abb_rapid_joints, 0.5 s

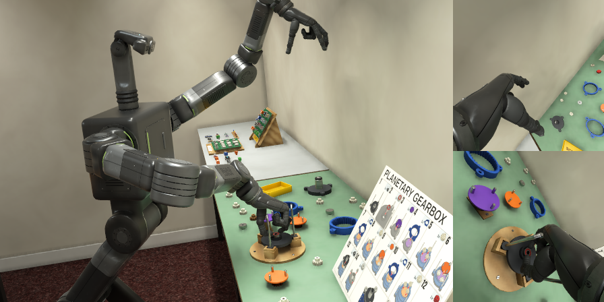R joints 89 39 -107 120 -140 60 -123, 435 -82 46, 9 -16 -98, 79 61 -2, 9, tips 18 30 107, 18 62 108, 6 45 63, -10 43 56, -22 42 51. L joints 116 34 -49 63 63 -114 20, 526 300 535, 0 0 -100, -100 0 0, 96, tips 15 12 123, 24 -105 124, 6 -106 125, -10 -40 66, -21 -39 60. Torso joints 293. Base. Camera 669 -1317 628, -26 93 -24, 96 24 -12
T_ROB_R: MoveAbsJ [88.6,38.5,-107.4,119.8,-139.7,59.8,-122.6], vmax, fine, tool0;
T_ROB_R: g_MoveTo 8.6;
T_ROB_R: Set_thumb [17.6,29.9,107.2];
T_ROB_R: Set_index [17.8,61.7,108.3];
T_ROB_R: Set_middle [6.4,45.4,62.6];
T_ROB_R: Set_ring [-10.2,42.5,56.0];
T_ROB_R: Set_little [-22.1,42.2,51.1];
T_ROB_L: MoveAbsJ [116.3,33.9,-49.0,63.4,63.4,-113.8,19.8], vmax, fine, tool0;
T_ROB_L: g_MoveTo 96.0;
T_ROB_L: Set_thumb [15.1,12.3,123.0];
T_ROB_L: Set_index [23.9,-105.4,124.4];
T_ROB_L: Set_middle [6.1,-106.2,125.3];
T_ROB_L: Set_ring [-9.9,-39.9,65.9];
T_ROB_L: Set_little [-21.4,-38.9,59.6];
Set_torso [293.1];
Set_base [0.0,0.0,0.0];

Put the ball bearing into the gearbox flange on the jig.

T_ROB_R: MoveAbsJ [88.5,38.4,-107.4,119.7,-139.9,59.9,-122.5], vmax, fine, tool0;
T_ROB_R: g_MoveTo 0.0;
T_ROB_R: Set_thumb [17.5,34.6,104.6];
T_ROB_R: Set_index [18.8,57.6,106.3];
T_ROB_R: Set_middle [6.4,45.4,62.5];
T_ROB_R: Set_ring [-10.3,42.8,56.0];
T_ROB_R: Set_little [-21.7,42.2,51.0];
T_ROB_L: MoveAbsJ [115.7,34.8,-50.2,65.7,65.0,-113.2,21.7], vmax, fine, tool0;
T_ROB_L: Set_thumb [15.1,9.3,124.0];
T_ROB_L: Set_index [23.9,-99.4,125.3];
T_ROB_L: Set_middle [6.1,-103.2,125.3];
T_ROB_L: Set_ring [-9.9,-40.0,65.7];
T_ROB_L: Set_little [-21.0,-38.8,59.5];
Set_base [-0.1,-0.1,0.0];
